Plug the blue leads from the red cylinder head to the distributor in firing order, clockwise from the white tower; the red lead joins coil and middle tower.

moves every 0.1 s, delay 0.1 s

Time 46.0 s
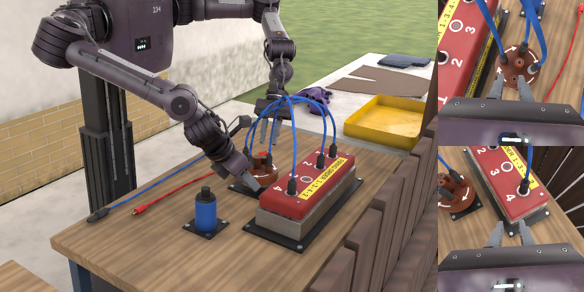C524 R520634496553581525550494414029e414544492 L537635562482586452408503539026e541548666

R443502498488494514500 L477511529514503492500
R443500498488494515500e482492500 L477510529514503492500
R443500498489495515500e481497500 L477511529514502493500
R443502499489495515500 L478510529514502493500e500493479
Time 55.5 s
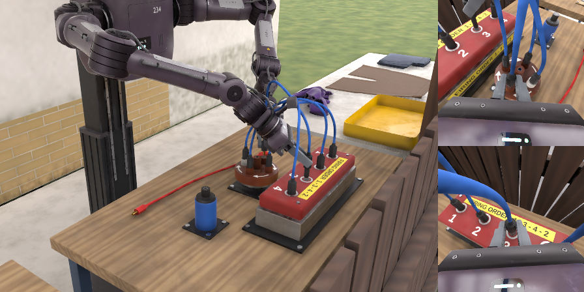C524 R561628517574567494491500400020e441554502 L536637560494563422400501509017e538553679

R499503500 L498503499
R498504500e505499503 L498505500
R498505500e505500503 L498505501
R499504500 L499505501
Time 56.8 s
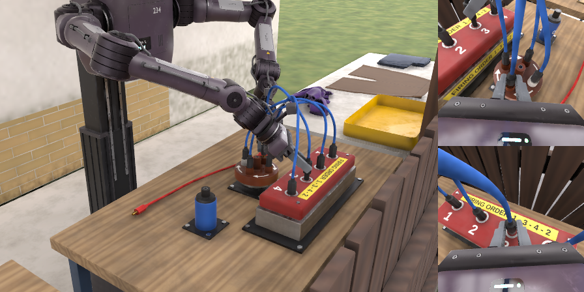C524 R561633517574567493491500400020e442555503 L536640560494562422400501509017e538555678

R499518501 L499513500
R499520501 L499517500
R499526501 L499521500
R499526500
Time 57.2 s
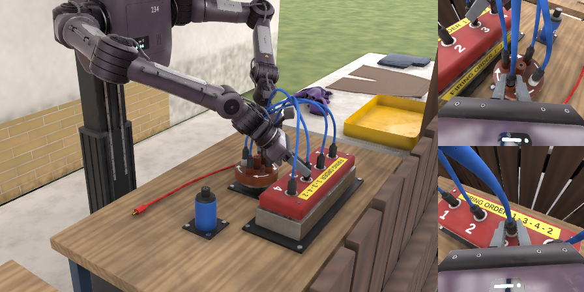C524 R561636517576565493490500400020e442558504 L536642560495561421400502508017e538557677

hold
L498517500
hold
R498515501 L498516500
R498508501 L498509500e502496493
R498502501500499503510 L498503500504500501510e501495497
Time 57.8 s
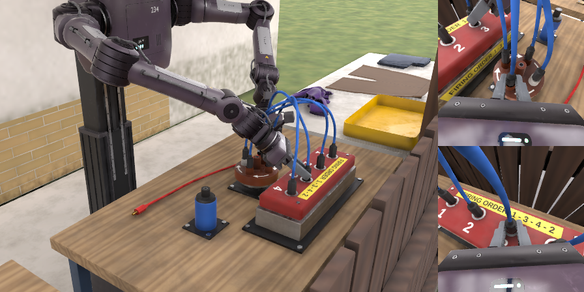C524 R561637517576565493491500400020e443560504 L536642560494560420400502509017e538558677

R498501501500500503509 L498501500503500500509e501496497
Le501498497
hold
R498497501 L498499501
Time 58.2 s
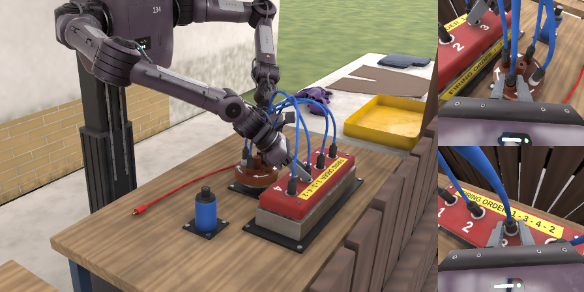C524 R561638517574567493491500400030e443559504 L536643560494563422400501509027e539556677

R495495501 L498496504
R492493501 L499494506
R486492501499498502500 L499493510502501499500
R479492501498497504500 L500493513505503498500
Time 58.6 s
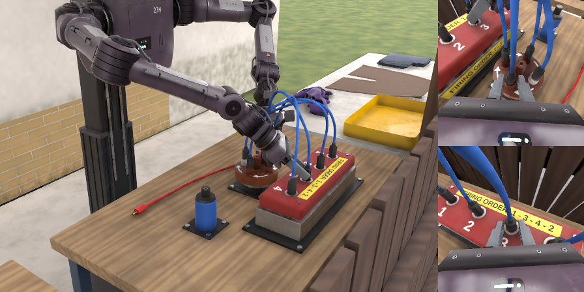C524 R560636517574567493491500400029e441558503 L536642561494563422400501509026e538555678

R471495501497495508500e490486493 L500494514508504496500
R465500501495493511500e491484494 L499498514511505494500
R462505500494492513500e494483496 L499503514513506492500
R459509500494492515500 L498506514514507492500
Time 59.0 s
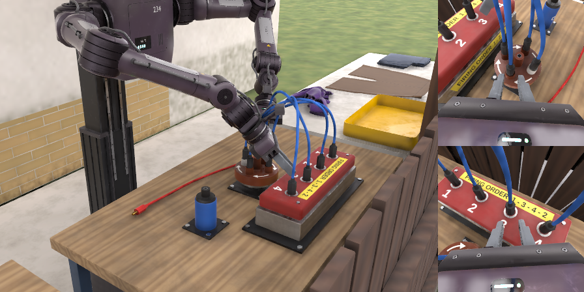C524 R548634518567574495499494400029e436551499 L536639567494572431401506515026e538550680

R459508500494491515500 L499506514515507492500
R459509500494491515507 L500506514515507492510
R459508499493491515500 L499507514515507492500
R458508500493491515500 L499507515515507492500
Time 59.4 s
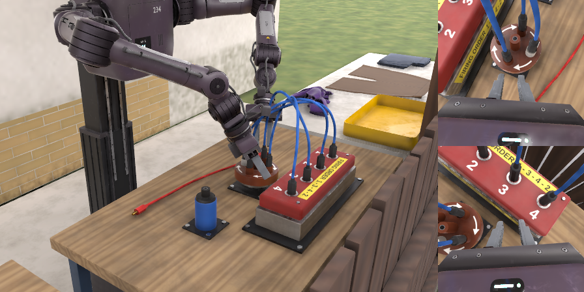C524 R531638518549587495514486402029e432546498 L536642573497586448405513528026e539545675

R459508500493491515500e502488502 L500506515514507492500
R459508500493491515500 L500506515514507492500
R459508500494491515500 L500505515515507492500e502498476
R459508500494491515500 L500506515515506492500e502505478
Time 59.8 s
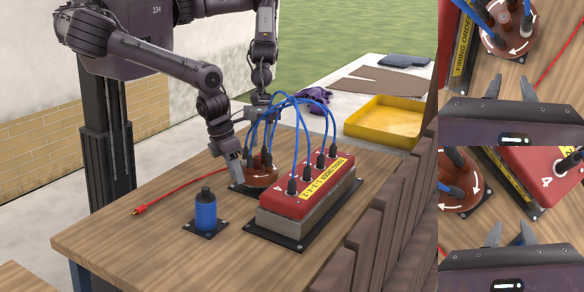C524 R513642517530595490532480407036e431541498 L536645580503595468410517541036e540540666

R459507500493491515500 L499506514514506492500e501502475
R459506500493491515500 L500505514514507492500e499496469
R458507499493492515500 L500504515515507492500
R459506499493492514500 L500504515515507492500
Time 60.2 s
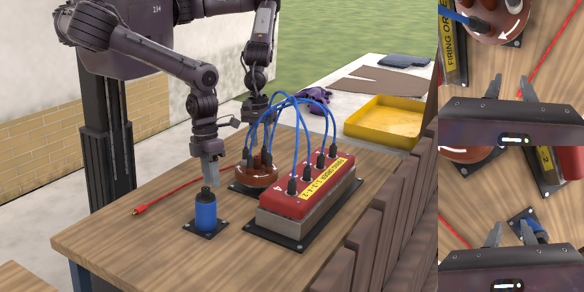C524 R495645517509598483549481415036e433538499 L536648586513599489417516554036e541540655

R460506499494491515500 L501504515514507492500
R460506499494491515500 L501504515514507492500
R460506499493491515500e512500506 L501504515514507492500
R459505499493491515500e515501508 L501504515515507492500
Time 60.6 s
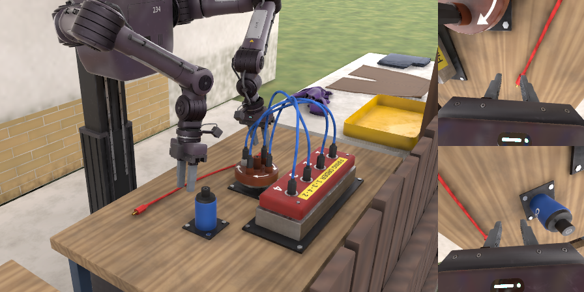C524 R477648516491596473563485424036e436538500 L537650592524597509426513566036e539539642

R460505499493492514500e515504508 L501503514515507492500e487499462
R461505499493492514500 L500503514514506492500e486501464
R463505499494492514500e517506510 L500502513513506492500
R467504500495493512500e520501514 L501502512512506493500
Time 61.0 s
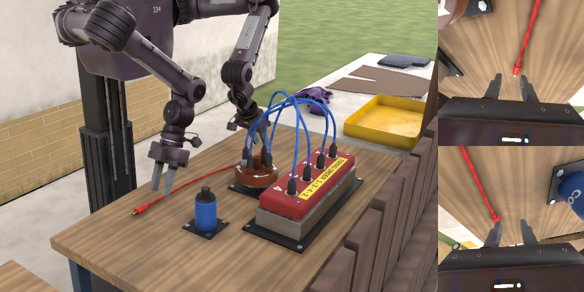C524 R459651515475588461576493435036e442539503 L538652599538589527434505575036e534539628

R476502500496495509500e516501512 L501501509508504495500
R486500500497497505500e509502507 L500500506505502497500e492500486
R493500501499498503500 Le493498489
L499499501
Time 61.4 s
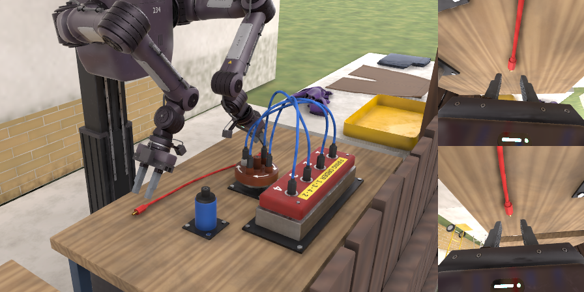C524 R449652514466582453581500442036e448539508 L538653602546581536439500580036e530542619

hold
hold
hold
hold
R500499502 L500500501
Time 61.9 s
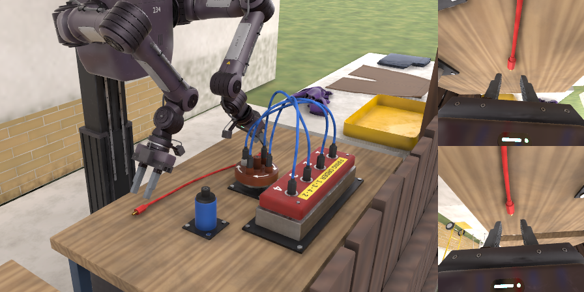C524 R448652514466581453582501442036e448540508 L538652602546581536439499580036e530541619

L500500502
hold
R500500501
hold
hold
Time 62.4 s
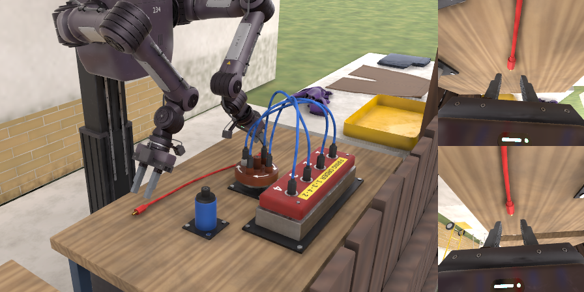C524 R449652515466581453582501442036e448540508 L538653603546581536439499580036e530541619

R498505500497501501500 L501505502502501498500
R498511500495501503500 L502512503504501495500
R498518499492501505500e528520525 L503519503505501492500
R498522499491501506500e531524530 L503522503506501491500
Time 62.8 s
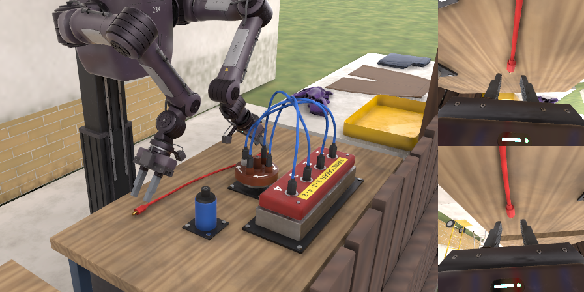C524 R448656514463578449581500441036e452543510 L539656603551577539440499580036e528544616

R499519500493500504500e519522522 L501518503504501494500
R498513500497500502500 L499512502502501497500
L499505501
R499501501
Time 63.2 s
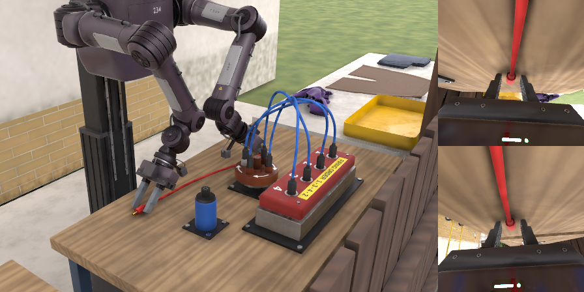C524 R448664514458571443581500441036e460552520 L540664604557571542441499581036e523554609

hold
R500500501500500500464 L499500501500500500464
hold
hold
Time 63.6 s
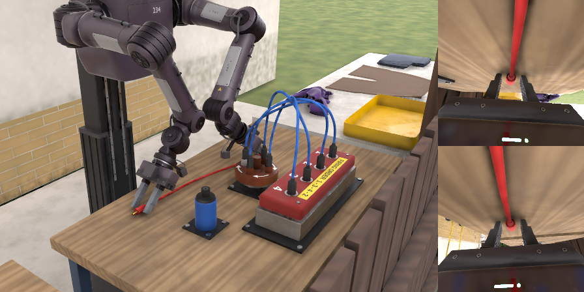C524 R448664514458571443581500441036e460552520 L540664604557571542441499581036e522555609

hold
hold
hold
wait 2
R499497501501501498500 L499497500498499501500
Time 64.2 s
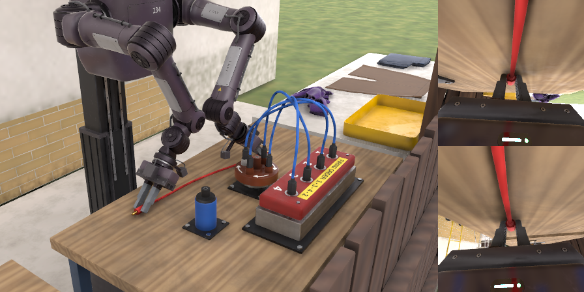C524 R448664514458571443581500441017e460552520 L540664604557571542441499581017e522555609

R500494502503502496500 L499494500495497502500
R501489503506502492500 L497489500492495503500
R502485504508503489500 L496485498488493504500
R504483504510504488500 L495482496486492505500
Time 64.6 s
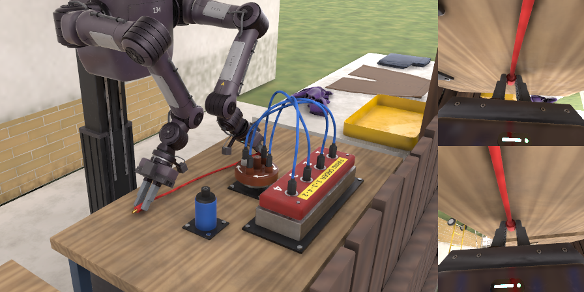C524 R448661514462576448579498439017e457547515 L539661603553575539438503578017e526551612

R506483503511505487500 L495482494485492506500
R510485501511504487500e459479474 L495484490485492507500
R513486498510504488500e454489474 L495486487484491507500
R515488495509504489500e452498476 L495488485484491507500
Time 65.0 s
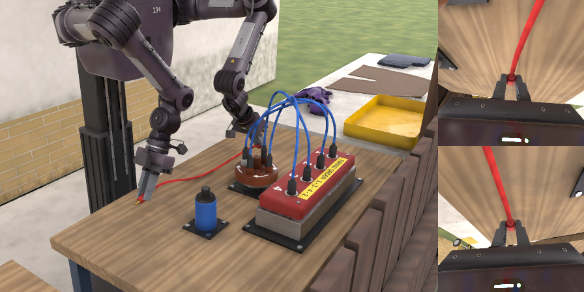C524 R451654515475589463574493433017e441536503 L538654600542587527428514568017e533541625

R516489495509504489500e453503480 L494488483485491506500
R517488495509503488500e453504484 L494487482485491506500
R516488494509503488500e455507488 L494488483484492507500
R515488495509504489500e460510492 L495488484484492507500
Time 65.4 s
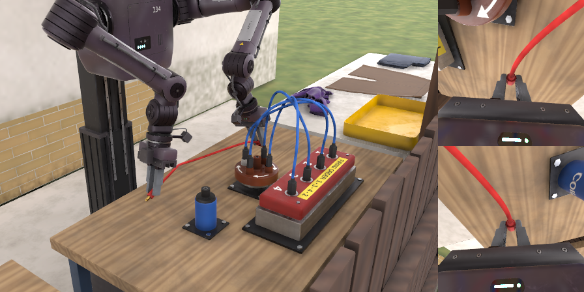C524 R459649512490597477569491428017e420536494 L535649592531595511418521553017e537536637

R516488495509504489500e464512495 L495487484485491506500
R517488495508504489500e467513497 L495487483485491506500
R517487495508504489500e468513498 L496487482484491506500
R516487494509503489500 L496487483484491506500
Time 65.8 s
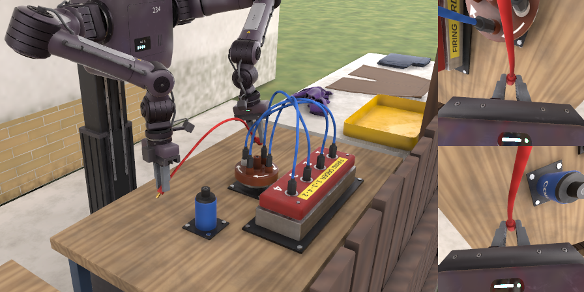C524 R466644510505599491563490423017e402540491 L533643585521597491410523536017e539535649

R516487494509503489500 L495487484485492506500
R517487495509504488500 L495487483485492507500
R517486495509504488500 L496486483484491507500
R516486494509503489500 L496485483484491506500
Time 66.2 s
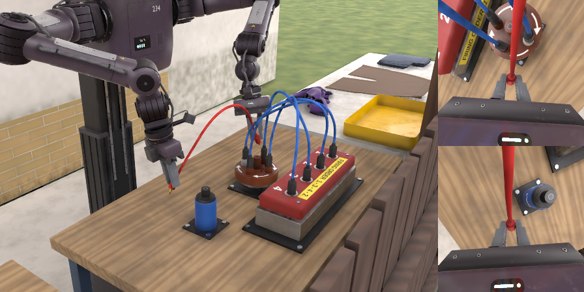C524 R474638507522597504557490418017e390543492 L532637576515595471404521518017e540537660

R517486495509503489500 L496485483484492506500
R517486495509504489500 L496485483484492506500
R516486494509504489500 L496486484485491506500e498506515
R516485494508504488500e492502503 L496485483485491506500
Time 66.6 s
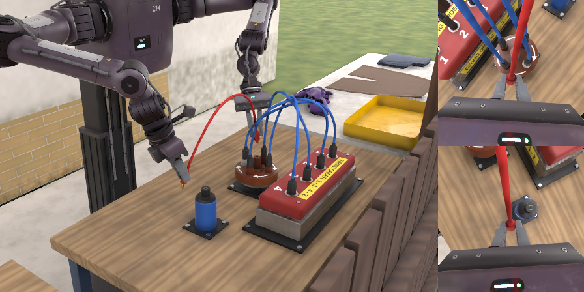C524 R481633504539591516551493414017e383545493 L530631568511586451401513501017e540541670

R516485494508504488500e494499502 L496485483485492506500
R517485494509503489500e498501500 L498489483487493505500
R515487494509503489500 L500497483490495504500
R513492495507503491500 L501504481493497503500
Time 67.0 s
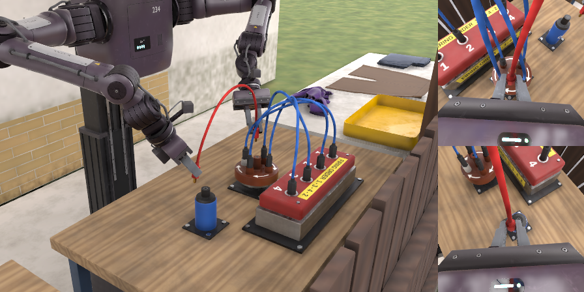C524 R489626501555580525545497411017e380546494 L529626560512575435401503486017e539544674

R510499496505502493500 L501511482
R506505498503502495500 L501513488499499500500
R502509501502501498500 L501512493
R499508502 L500508498
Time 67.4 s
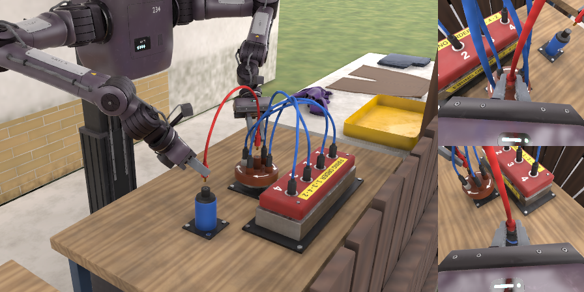C524 R494626498564571529542500409017e379548494 L530629553512571431402500483017e541548668

R499504502 L499504501
L499502502
hold
R500499501
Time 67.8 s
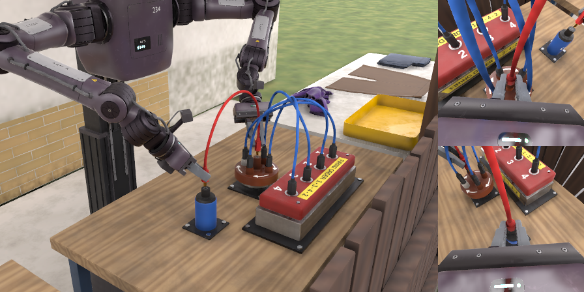C524 R494628499564571530541501409017e380549494 L530632552512571430402500482017e541550667

hold
hold
R500500501 L499500501
R500502501 L498501501
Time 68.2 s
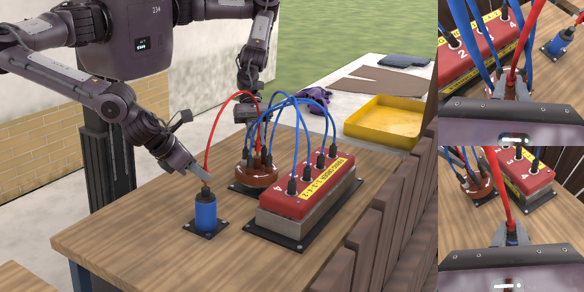C524 R494628498564571530541501409017e380549494 L530632552512571431402500483017e541550667

R500503501 L499503501
R500504501 L499505501
R500505501 L499505501
R499505501 L500505501
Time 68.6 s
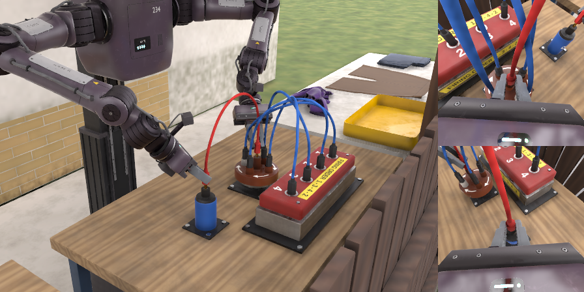C524 R494630498564571530542501409017e381549494 L530634551512571431402500483017e541551666

hold
L499502501
hold
hold
R500508501 L499508501
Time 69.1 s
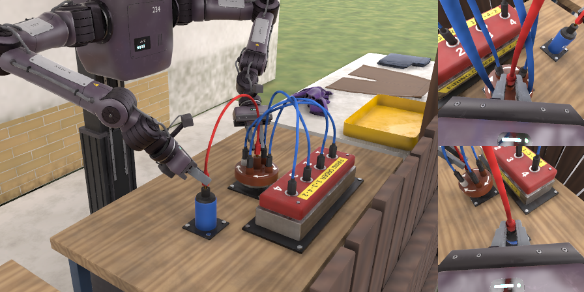C524 R494631499564570530542501409017e381549494 L530635552513571430402500482017e541551666

R500514501 L499514501
R500517501 L499518501
R500520501 L499521501e500508492
R500519501 L499521500e500506490
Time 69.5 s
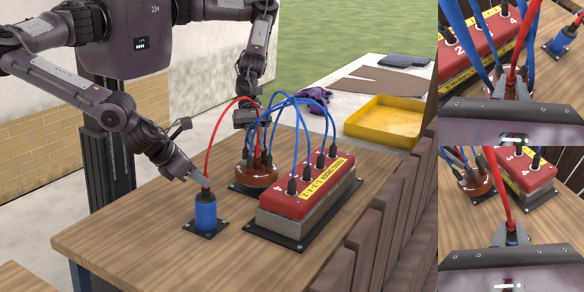C524 R494633499565570529541499409017e382550493 L530637552514569429402501482017e541553666

hold
hold
hold
R499509501 L499509501
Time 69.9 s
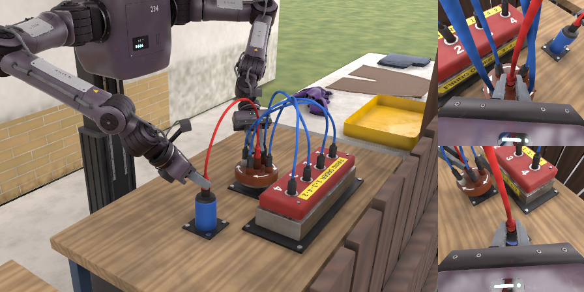C524 R494634499566569530541499409017e383551493 L530638552514568428402501482017e541554665

R499503501500500503510 L499503501504501501510
R499501501500500503509 L499501501503501501505
hold
hold
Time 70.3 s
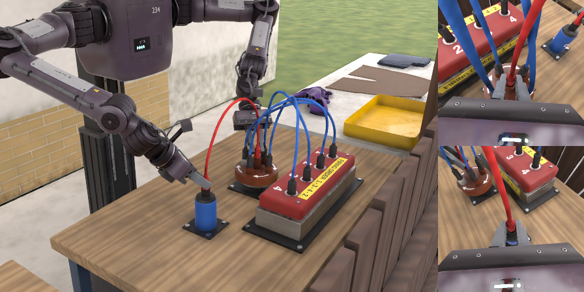C524 R494634499565570530542500409017e382551493 L530638552512570429401500483018e541553666

hold
hold
R499498501 L499499502
R498497500 L499497504
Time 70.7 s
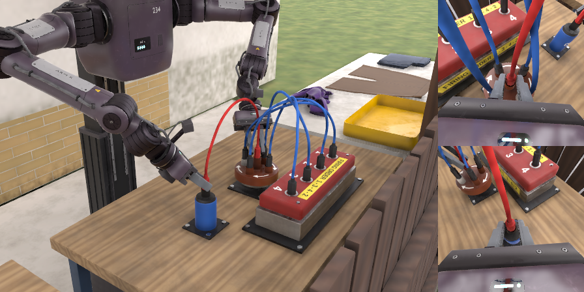C524 R494634498564571530541501409026e382551493 L530638551512571430401500483022e541553665

R495494500 L499494506
R490489498 L497489511
R484484495500500500534 L496484518500500500538
R478478492 L495478525
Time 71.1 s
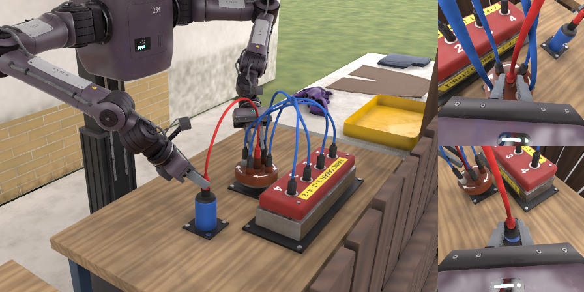C524 R492632497564571530542500409026e379550494 L529636554512571430401500483022e541552668

R474473490 L495474530e493485531
R471473486 L498473534
R469474482 L501475537
R468477478 L505477539
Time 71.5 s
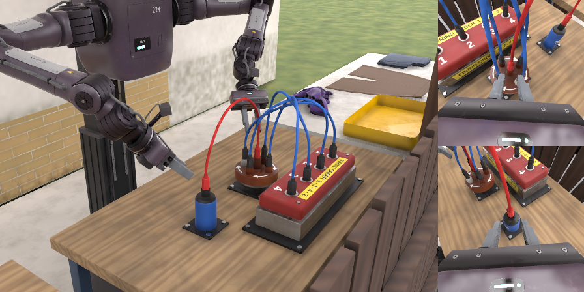C524 R481621492565571529541500409048e367549499 L528625566512571430401500483032e537546683

R469479476 L508479539
R471481477 L509482537
R475484480 L508485532
R482489486 L505490522
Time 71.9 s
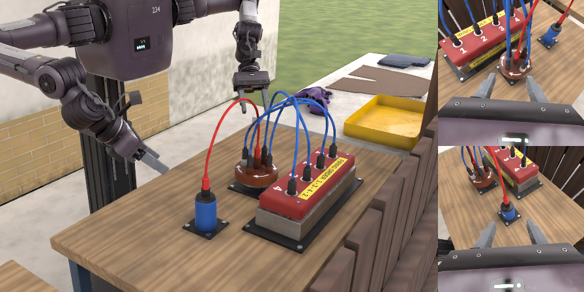C524 R467612481564570530541500409060e359550504 L530615583512571430401500483060e525546705

R489493491 L503494512
R495497496 L502498505
hold
hold
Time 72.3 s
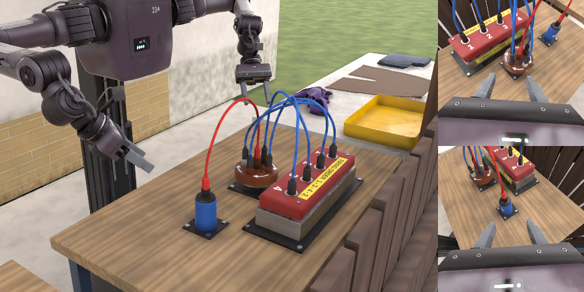C524 R462608477564571530541501409060e358550505 L532612589512571430401500483060e519548711

R500499502
hold
hold
hold
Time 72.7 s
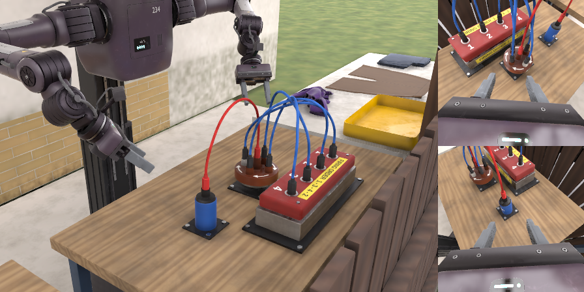C524 R462608477564571530541501409060e358550505 L532612589512571430401500483060e519548711

hold
hold
hold
hold
